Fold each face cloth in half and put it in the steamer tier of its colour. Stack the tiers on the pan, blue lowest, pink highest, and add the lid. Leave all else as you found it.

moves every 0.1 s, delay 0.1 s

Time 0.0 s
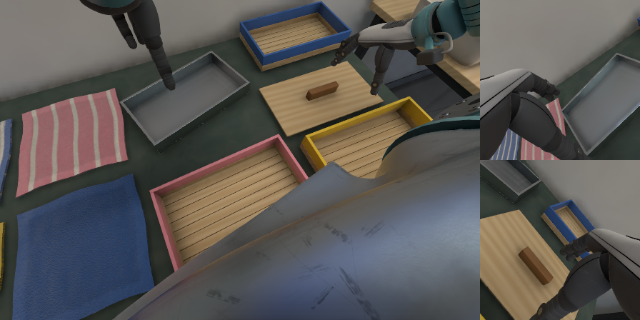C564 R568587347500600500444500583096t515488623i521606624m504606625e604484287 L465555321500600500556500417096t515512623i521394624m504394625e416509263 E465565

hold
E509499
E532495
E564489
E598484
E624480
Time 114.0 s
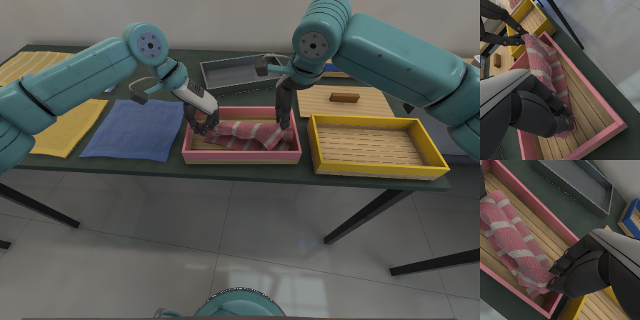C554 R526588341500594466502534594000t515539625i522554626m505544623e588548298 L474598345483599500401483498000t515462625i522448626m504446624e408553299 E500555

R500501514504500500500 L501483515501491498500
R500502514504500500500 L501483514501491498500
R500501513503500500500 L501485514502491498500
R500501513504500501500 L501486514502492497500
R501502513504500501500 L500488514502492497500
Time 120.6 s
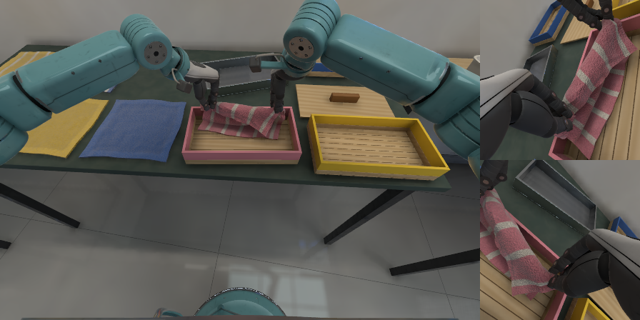C554 R523588352499598480502520598000t516542624i522556627m505545623e585548299 L479592362500600500433500426000t514461625i522448626m504445625e406550298 E500555

R498500474493500500500 L501499489500504500500
R498500479493500500500 L500500491499504500500
R499500486494500500500 L500500494499503500500
R500502493 L500500497500502500500
R500505499 L500501500
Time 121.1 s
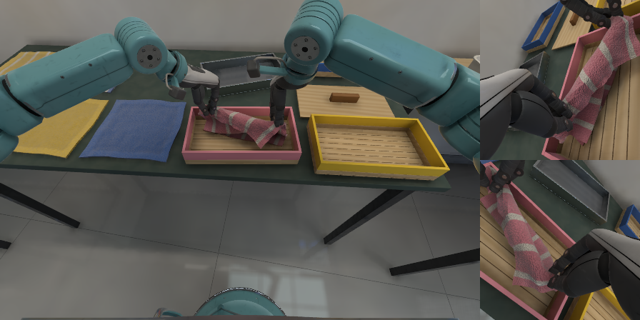C554 R522588341499595470502530595000t515542624i522556627m505545623e586549299 L479592357500600500428500430000t514461625i522448626m504445625e404551297 E500555

R500510502 L500502502
R500513504 L500504503
R500514505 L499504502
R500514506 L499504502
R500513507501500500500 L499504503
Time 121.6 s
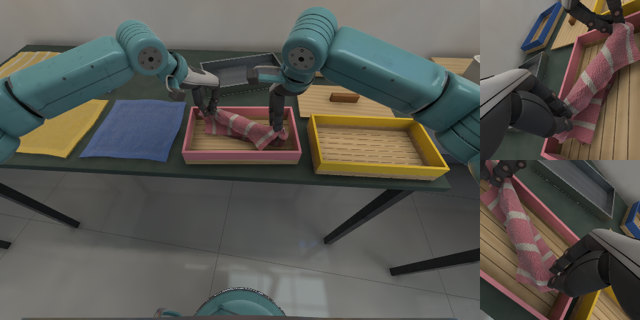C554 R522593343499595469502531595000t515542624i522556627m505545623e586551298 L479593358500600500428500431000t514461625i522448626m504445625e404551297 E500555

R501512508503500500500 L500504503
R501511509504500500500 L500503503
R501511511504500500500 L500503503
R500512513503500500500 L500503503
R501512514503500500500 L499504503
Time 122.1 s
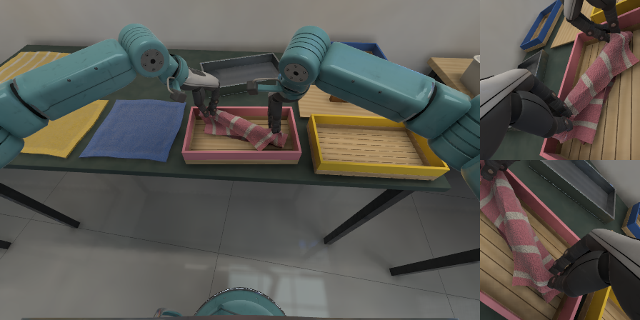C554 R523600348500597474502526597000t515542624i522556627m505545623e585555298 L479595359500600500428500431000t514461625i522448626m504445625e405552298 E500555

R501512516504500500500 L499504503
R501511516504500500500 L499503503
R500507510e499499501 L500502502
hold
hold
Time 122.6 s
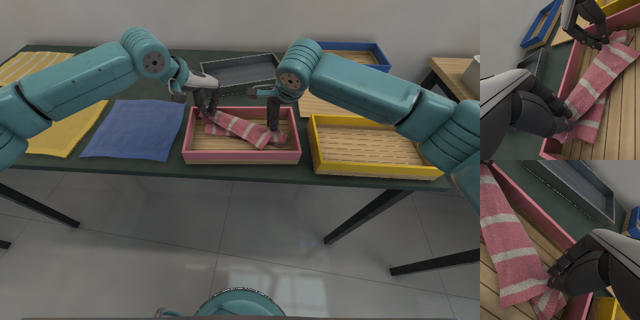C554 R523605355500598479502521598000t516542624i522556627m505545623e583555298 L478597361500600500428500431000t514461625i522448626m504445625e406553298 E500555

R500500500501500500500
R500500500
hold
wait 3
Rt501515494i498486494m500500499
Rt500503498i499496497m499508501
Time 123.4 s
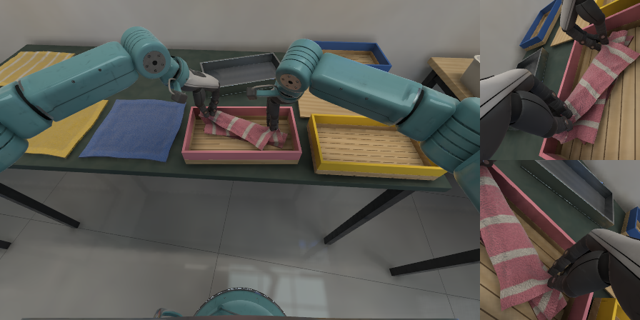C554 R523604355500598480502520598000t516542624i522556627m505545623e583555298 L478597361500600500428500431000t514461625i522448626m504445625e406553298 E500555

Rt500489500i499508499m499519502
Rt500484501i499513500m500524504
Rt500483500i499512499m500518501
Rt500490501i500507500m500508500
Rt500497500i500501499m500501499
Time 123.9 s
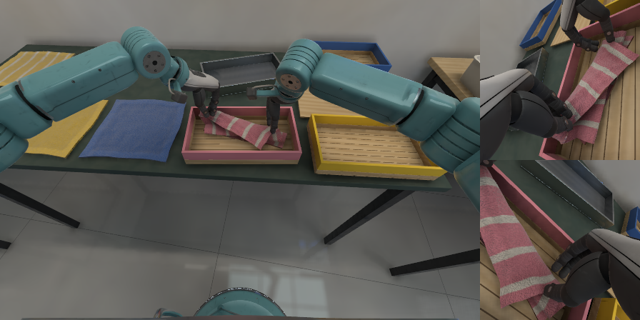C554 R523604355500598479502521598027t515526624i521568625m504568625e583555298 L478597361500600500428500431000t514461625i522448626m504445625e406553298 E500555

Ri500499500m500499500
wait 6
R500494499501498500500
R500488499503495501500
R501484499505493501500
R501484498505493501500
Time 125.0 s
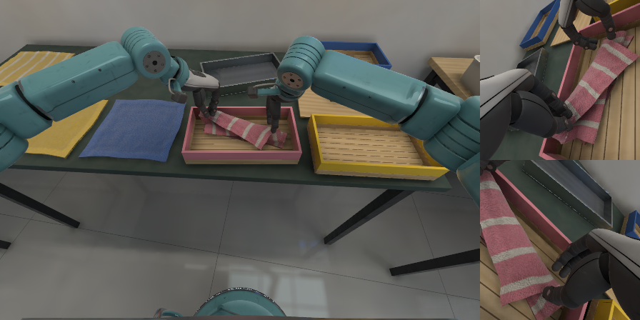C554 R523601355500598482497518598026t515526624i521567625m504567625e586554298 L479597361500600500428500431000t514461625i522448626m504445625e406553298 E500555

R500485498505492500500
R500487498506491500500
R500491498505490501500
R500495497503489501500
R499497496501488501500
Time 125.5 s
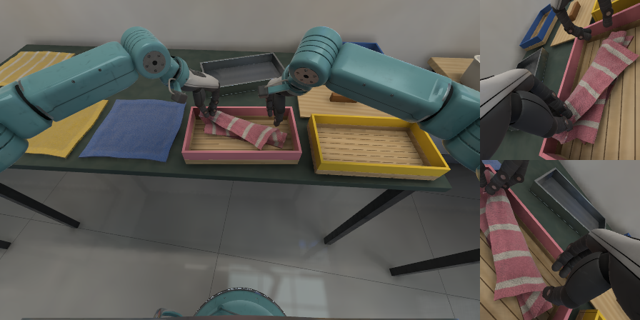C554 R523595354501600492481508598026t515526624i521567625m504567625e591552296 L478597361500600500428500431000t514461625i522448626m504445625e406553298 E500555

R499497497501487501500
R498498496501486501500
R498498496502486501500
R498498496502486501500
R497498495501485501500
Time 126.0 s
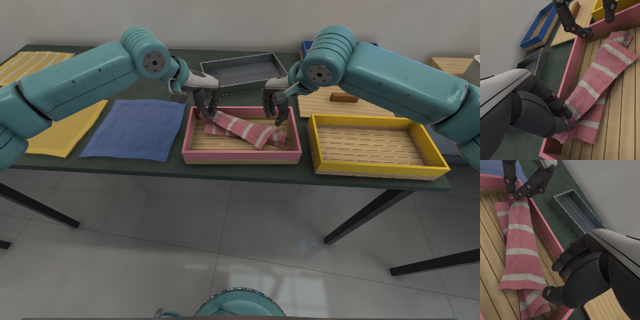C554 R522593352501600495457505590026t515526624i521567625m504567625e595553294 L478597361500600500428500431000t514461625i522448626m504445625e406553298 E500555

R496498494501485501500
R497499495502485501500
R497499495502485501500e505498497
R496499494501485501500e504497498
R496499494501485501500
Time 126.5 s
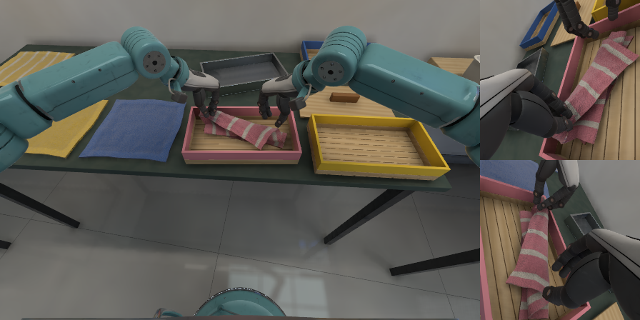C554 R521593349501600499434501575026t515526624i521567625m504567625e597552293 L478597361500600500428500431000t514461625i522448626m504445625e406553298 E500555

R497501495501485501500
R498501496500486501500
R498502496499486501500
R497503495498486501500
R497504495498487500500
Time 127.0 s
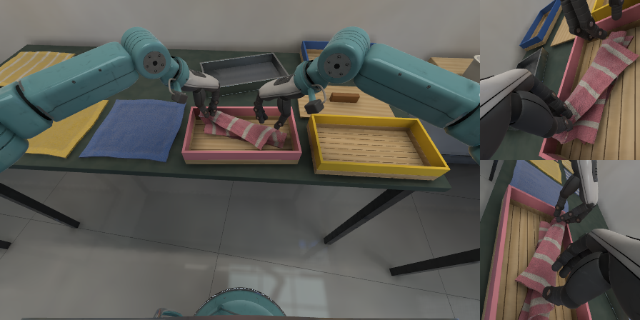C554 R519593347499600499416500555026t515526624i521567625m504567625e597553292 L478597361500600500428500431000t514461625i522448626m504445625e406553298 E500555

R497505496499487500500
R497505496499487500500
R497506496499488500500
R497506496499489501500
R498505496499490501500
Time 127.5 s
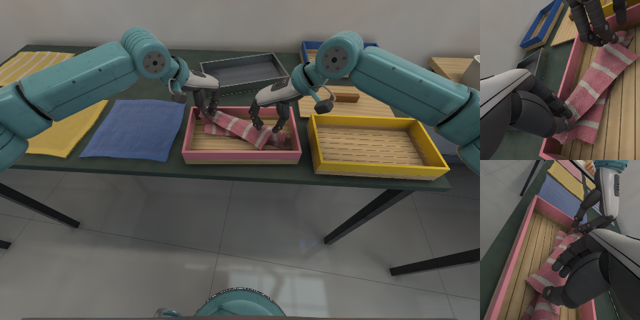C554 R517596344499600497406501534026t515526624i521567625m504567625e594555293 L478597361500600500428500431000t514461625i522448626m504445625e406553298 E500555

R498505497499491500500
R498504497499492500500
R498504498499493500500
R499503498
hold
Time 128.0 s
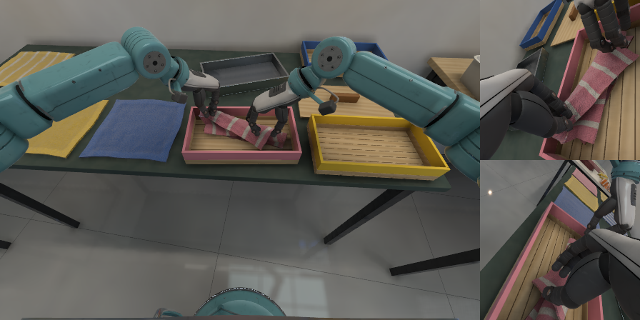C554 R516598343499600495402500520026t515526624i521567625m504567625e592557294 L478597361500600500428500431000t514461625i522448626m504445625e406553298 E500555

hold
hold
R497500502500497500500
R495502503500494500500
R494504503501492500500
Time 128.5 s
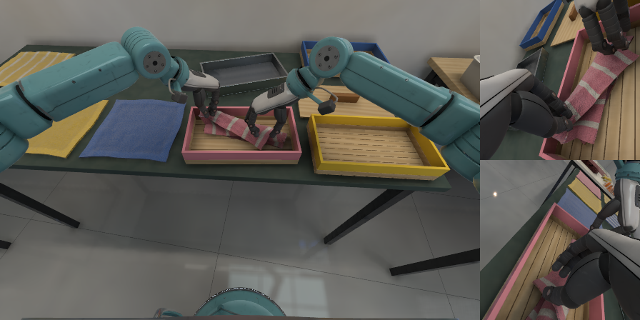C554 R515599343500600495401500515026t515526624i521567625m504567625e590557295 L478597361500600500428500431000t514461625i522448626m504445625e406553298 E500555

R494508503501491500500
R496511502501491500500
R497514501501493500500
R499517500501496500500
R500518500e498505499
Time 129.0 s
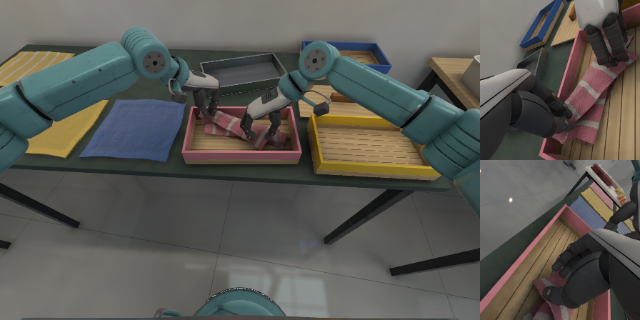C554 R513605344500600496400500502026t515526624i521567625m504567625e585560296 L478597361500600500428500431000t514461625i522448626m504445625e406553298 E500555

R500512500
R500505500
R500501500
hold
hold
R500501500
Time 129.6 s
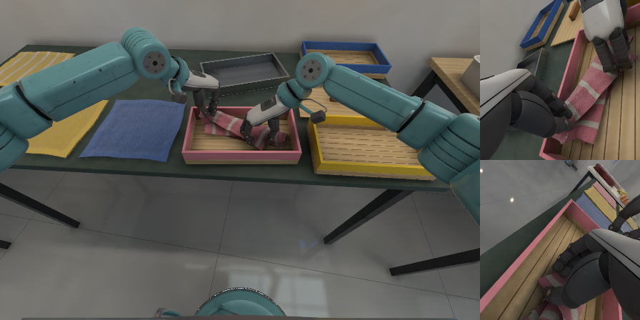C554 R513608344500600497400500502026t515526624i521567625m504567625e585561296 L478597361500600500428500431000t514461625i522448626m504445625e406553298 E500555

R500503500
R500504500
R500503500
R500503500
R500504500
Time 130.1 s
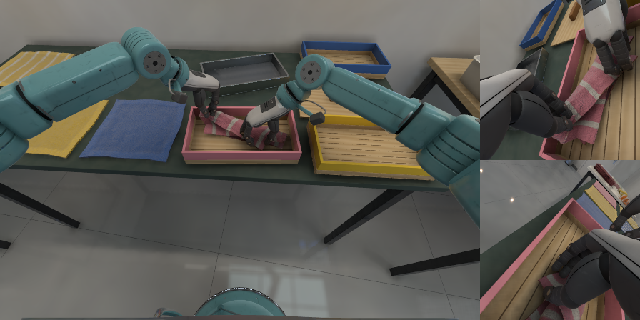C554 R513610344500600497400500502026t515526624i521567625m504567625e585561296 L479597361500600500428500431000t514461625i522448626m504445625e406553298 E500555

R500504500
hold
R501503499
hold
R501504500m500501501
hold
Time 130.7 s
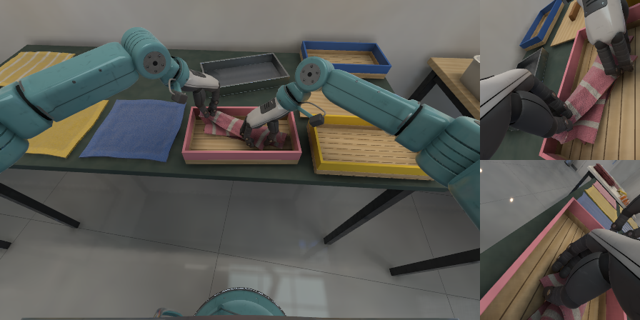C554 R513611344500600497400500502026t515526624i521567625m504566625e585562296 L479597361500600500428500431000t514461625i522448626m504445625e406553298 E500555

Rm500502501
Rt500501500
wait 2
Rt500505500i500495500m500497501
hold
Rt500505500i500495500m500496501
Rt500505500i500495500m500496500
Rt500505500i500495500m500496500
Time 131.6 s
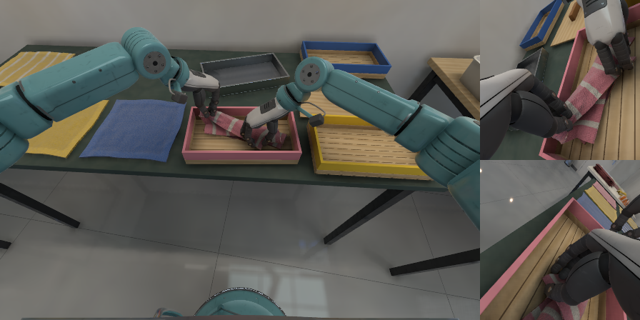C554 R513610344499600497400499502016t515531625i521562625m504563625e585562296 L479597361500600500428500431000t514461625i522448626m504445625e406553298 E500555

Rt500505500i500495500m500496501
Rt500505500i500495500m500496501
Rt500505500i500495500m500501501
Rt500506500i500494500m500502500
R502503500t500506500i500494500
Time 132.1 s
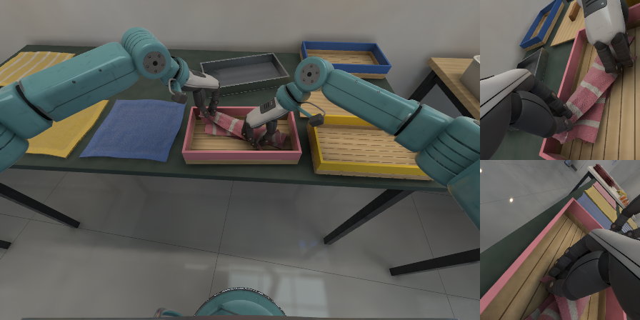C554 R513610344499600497400500502006t516537625i521556626m504560625e585562296 L479597361500600500428500431000t514461625i522448626m504445625e406553298 E500555

Rt499507500i500493499
R501503500t499508499i500492498
R501504500t499508499
Rt500507497i499495498m500499500
Rt502514495i498490496m500495499
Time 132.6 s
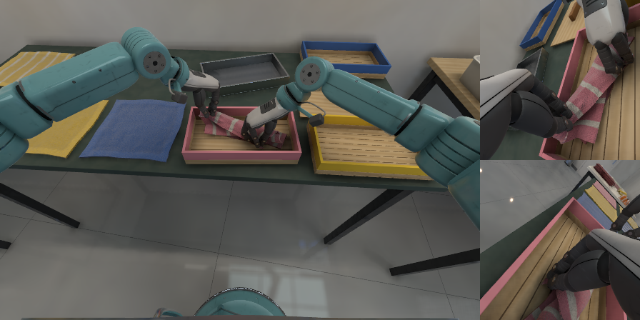C554 R513610344500600497400500502000t514541626i522550625m504561625e585562296 L478597361500600500428500431000t514461625i522448626m504445625e406553298 E500555

Rt503522492i498486494m500493499
Rt503522492i498486494m500493498
hold
R501504500m501493498
hold
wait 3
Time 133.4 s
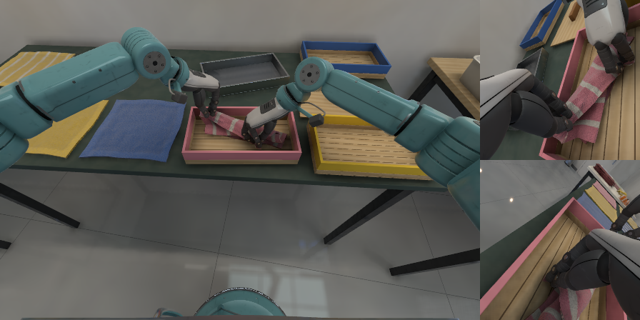C554 R513611344500600497400500502000t512546624i523545624m504560625e585562296 L478597361500600500428500431000t514461625i522448626m504445625e406553298 E500555

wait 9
R501497500
R503493499
R504487500
R503483500
R502480500
R502481500499500500500
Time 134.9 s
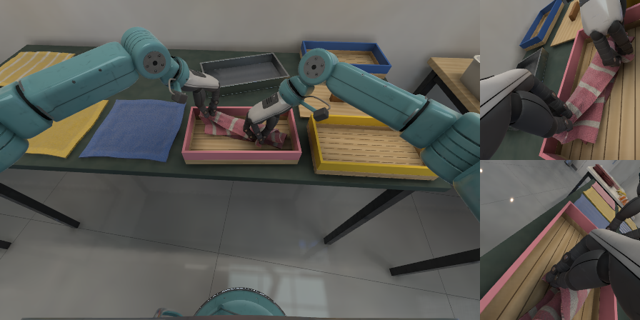C554 R514606344500600497400500502000t512545625i523545624m504559625e586560296 L478597361500600500428500431000t514461625i522448626m504445625e406553298 E500555

R503483499
R502487499
R501492500
hold
hold
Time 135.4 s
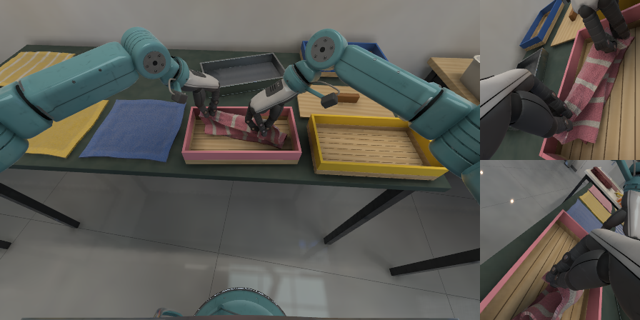C554 R515598344500600496400500502000t512545625i523545624m504559625e587556297 L478597361500600500428500431000t514461625i522448626m504445625e406553298 E500555

hold
R503493500 L500492498500502500500
R507486501501502500500 L500484495500505500500
R509480500501503500500 L500478493500506500500
R510478499501503500500 L499477491500507500500
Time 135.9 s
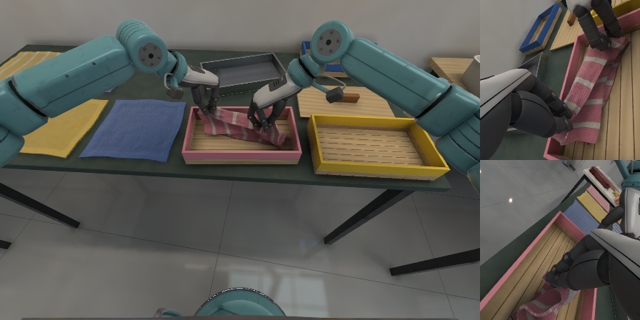C554 R518593344500600497400500504000t512545625i523545624m504559625e589554296 L478591359500600500424500435000t514461625i522448626m504445625e405551298 E500555

R510475499501504500500 L499474489500508500500
R510474498501504500500e512484498 L499472488500508500500
R510472497501504499500 L500471486499509500500
R509471496501504499500 L499470485499509500500
R506470495501505500500 L499470483500510500500
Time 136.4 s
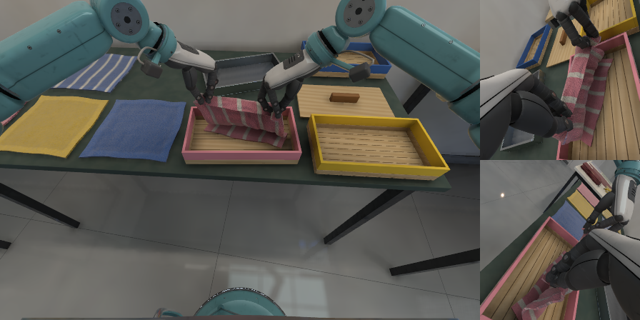C554 R522580343501600499401501511000t512546625i523545624m504560625e594548295 L478578353500600500416500446000t514461625i522448626m504445625e403546298 E500555

R504470494501505500500 L499471482500510500500
R502471491501505500500 L499472481500510500500
R502472490500505500500 L498473481500509500500e495486498
R502473488500505500500 L498475479499509500500e494486497
R502474486500504500500 L498477479499509500500
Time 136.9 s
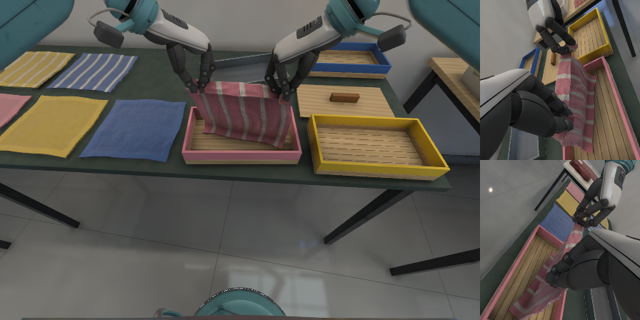C554 R524564339500600500402500520000t512546624i523545624m504560625e598541294 L477563343500600500408500461000t514461625i522448626m504445625e400540297 E500555

R501477486499504500500 L498479480500508500500
R501479487499504500500 L498481481500507500500
R501482488500503500500 L498485483499506501500
R501485489500502500500 L499487486499505500500
R501491493500502500500 L500493492500503500500
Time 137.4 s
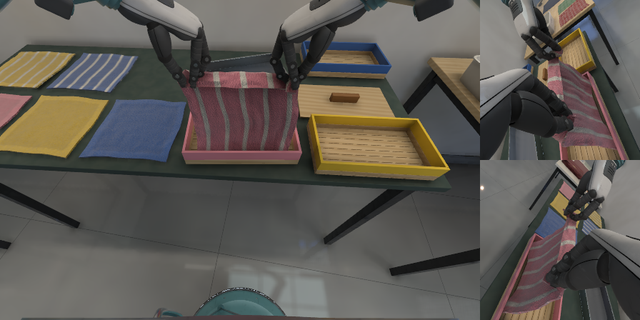C554 R524553332500600500403500526000t512546624i523545624m505560625e601536292 L476553333500600500403500474000t515461625i522448626m504445625e398535295 E500555

L500498497
hold
hold
L499500500
hold
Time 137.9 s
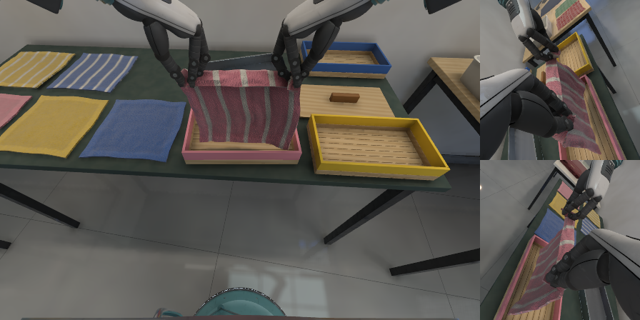C554 R524552331500600500404500527000t512546624i523545624m505560625e602535291 L476552332500600500403500476000t515461625i522448626m504445625e397534295 E500555

hold
hold
hold
hold
hold
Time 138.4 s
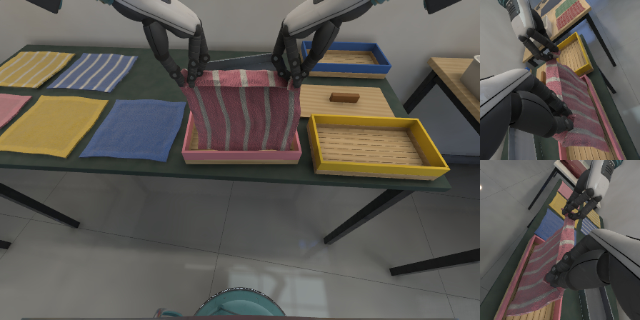C554 R524552331500600500404500527000t512546624i523545624m505560625e602535291 L476552332500600500403500476000t515461625i522448626m504445625e397535295 E500555

hold
hold
hold
hold
hold
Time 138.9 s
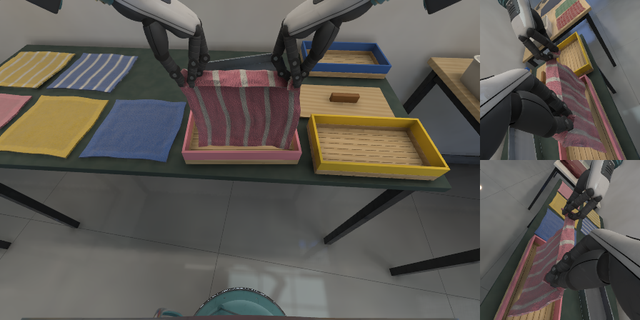C554 R524552331500600500404500527000t512546624i523545624m505560625e602535291 L476552332500600500403500476000t515461625i522448626m504445625e397535295 E500555

hold
hold
hold
hold
hold
